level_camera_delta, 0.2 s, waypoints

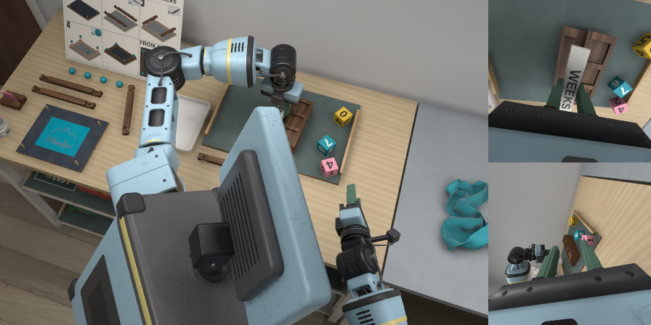R 261 1111 493, 13 34 93, 38 85 -37, 42. L 92 1180 808, 3 100 -2, 91 -4 -41, 25. Base. Camera 1295, -1 88 47, 100 2 0

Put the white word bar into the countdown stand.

R500500500500500499500 L491531509502497503475 B500500500
